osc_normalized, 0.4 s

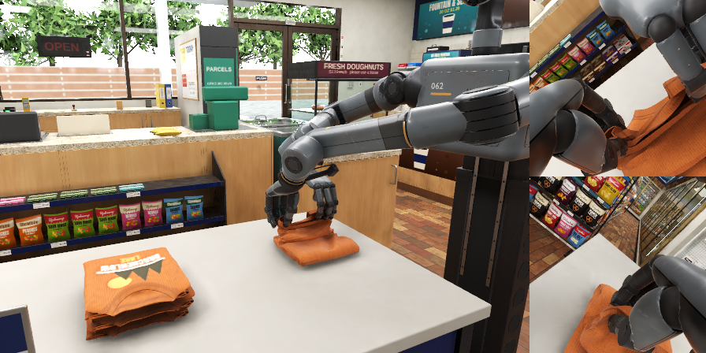R 397 -184 870, 3 28 -96, 7 96 28, 0, tips 18 46 119, 25 59 124, 6 59 124, -13 55 121. L 526 -189 869, -1 0 -100, 9 100 0, 0, tips 18 -46 120, 25 -60 124, 6 -59 124, -13 -55 121. Base. Camera 1032 564 1221, -49 -84 -24, -86 51 0

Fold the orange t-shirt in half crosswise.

[-0.007, -0.086, -0.106, 0.077, -0.006, -0.002, 1.00, 0.000, 0.000, 0.000, 0.000, 0.000, 0.000, 0.000, 0.000, 0.000, 0.000, 0.000, 0.000, -0.009, -0.086, -0.110, 0.000, 0.000, 0.000, 1.00, 0.000, 0.000, 0.000, 0.000, 0.000, 0.000, 0.000, 0.000, 0.000, 0.000, 0.000, 0.000, 0.000, 0.000, 0.000]
